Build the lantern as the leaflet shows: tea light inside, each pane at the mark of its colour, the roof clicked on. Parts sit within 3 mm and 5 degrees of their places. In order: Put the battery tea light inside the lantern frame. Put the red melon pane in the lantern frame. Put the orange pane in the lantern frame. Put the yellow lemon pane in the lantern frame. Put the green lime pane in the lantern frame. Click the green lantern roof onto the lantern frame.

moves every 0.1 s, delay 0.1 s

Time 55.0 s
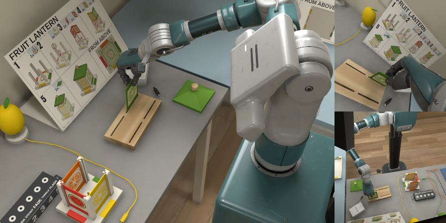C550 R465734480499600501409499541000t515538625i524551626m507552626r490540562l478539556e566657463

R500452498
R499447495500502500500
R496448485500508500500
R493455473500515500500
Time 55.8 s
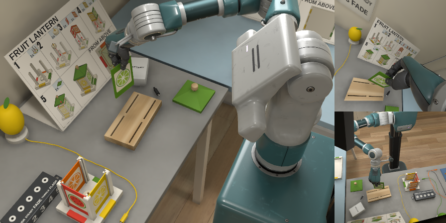C550 R461703461498600502431497572000t515538625i524551626m507552626r490541561l479540555e562649462

R486501444502534501500e430481491
R485500444502534501500e424482483
R485500443502533500500
R485501442502533500500e424487466
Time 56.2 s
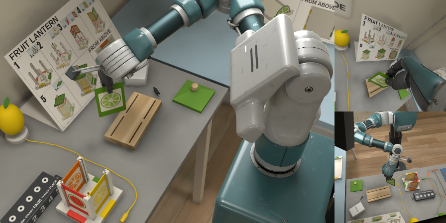C550 R453703435498600505479494598000t515538625i524551626m507552626r490541561l479540555e525639455

R485501443501534500500e428481455
R485500444502534499500e434477446
R486501446502532499500e444476442
R487503450502529500500e456480443
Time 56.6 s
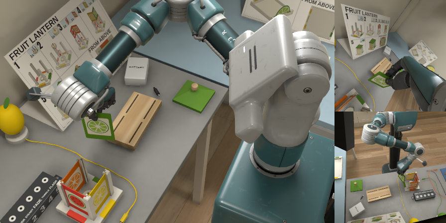C550 R448703414501600508522492597000t515538625i524551626m507552626r490541561l479540555e503632440

R491506464501521500500e470488456
R495508479500513500500e482499475
R498506491
hold
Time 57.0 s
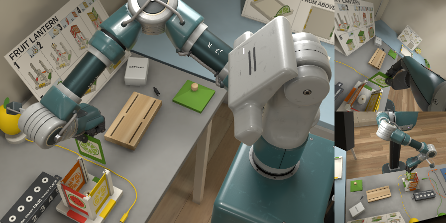C550 R444706401503600508548491587000t515538625i524551626m507552626r490541561l479540555e489627421

hold
R501499498500500500500
hold
hold
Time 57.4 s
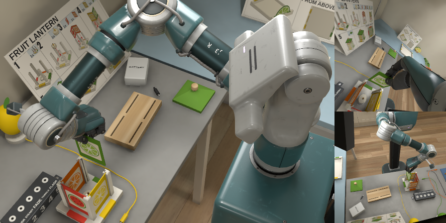C550 R445706401503600508548492587000t515538625i524551626m507552626r490541561l479540555e488627421

hold
R501501499499501500500t501506498i500498499m499497498
R501503498498503501500
R501503498497503501500
R501503498498503501500
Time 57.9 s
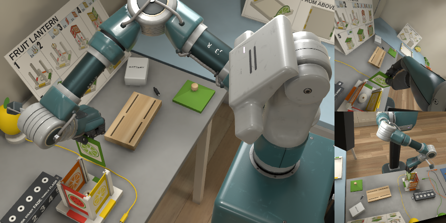C550 R445707400502600506550494586000t515539624i524552626m506552625r490541561l479540555e489628422

R501504498499502501500
R501505498
R500505499
R500505499
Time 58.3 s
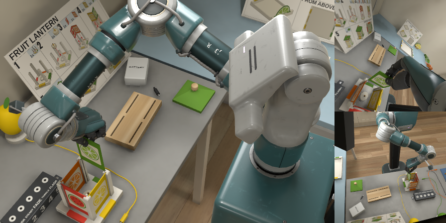C550 R445709400502600504552496585000t515539624i524552626m506552625r490541561l479540555e488629422

R501505499
R501505498
hold
hold
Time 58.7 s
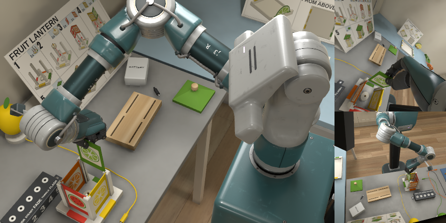C550 R445711400502600504552496585000t515539624i524552626m506552625r490541561l479540555e488630422

hold
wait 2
R501509499
R501518499500499500500
R500525499
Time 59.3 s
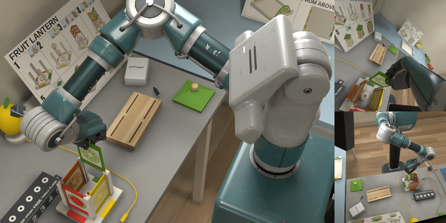C550 R445714400502600504552496585000t515539624i524552626m506552625r490541561l479540555e487633422

R500528498
R501532498500500501500
R501534498
R501531499
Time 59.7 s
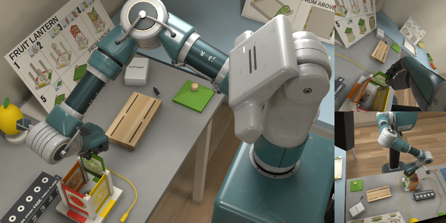C550 R444727400501600504552496586000t515539624i524552626m506552625r490541561l479540555e484641422

R501526499
R501519499e497519501
R501513498t501504499m500498499e499517503
R501507499t500501500i500499500m500499500e500512503
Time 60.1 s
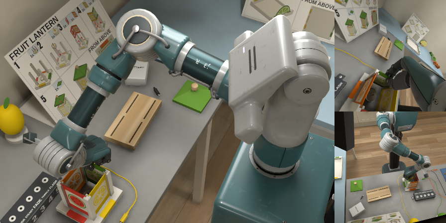C550 R444737400501600504551496586000t515539624i524552626m506552625r490541561l479540555e483647422

R501504499t500499500i500501500m500501500
Rt500499500i500502500
Rt500498500i500503500m500502500
Rt500498500i500503500m500503500
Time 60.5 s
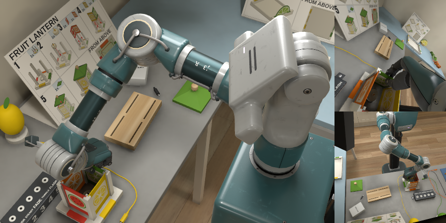C550 R445739400501600504552496586002t515537625i524553626m506553626r490541561l479540555e483650422

Rt500495500i500507500m500507500r500500501l500500501
Rt500497500r500500502l500500502
hold
Rr500500502l500500502
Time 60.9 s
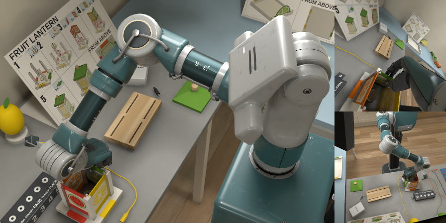C550 R445739400501600504552496586011t515533625i524559626m506559626r490541562l479540556e483650422

R500494499i499501500r500500502
R500484499
R506478505500499500500r500500502l500499501
R517478518r500499501
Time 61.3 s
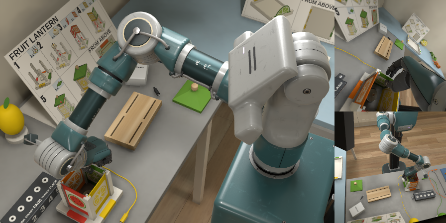C550 R445735400501600504551496586013t515533625i523561626m506561626r490541565l479540558e484646424

R526483530500498500500t500496500i500504500m500505500r500499501
R532491538500498500500t500490500i500510500m500510500l500500501
R534497541499497500500m500510500
R535499542
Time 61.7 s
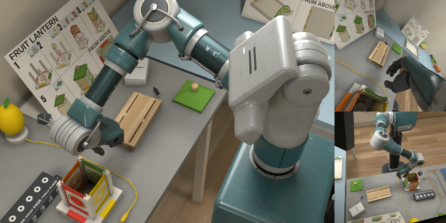C550 R454729412500600504549497587022t515529625i523565626m506566626r490540566l478539559e494641434

R535499541500498500500
R535499540500497500500
R535499540500497500500e550504530
R535499541500498500500e555509529
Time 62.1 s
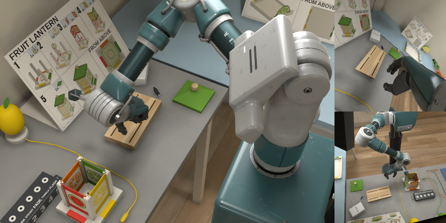C550 R469729431500600502546498589033t515523625i523571626m506572626r490540566l478539560e512639449

R535500542500498499500e558515526
R534500541500497500500e562521522
R534500541500497500500e565523517
R535500541500497500500e565524510
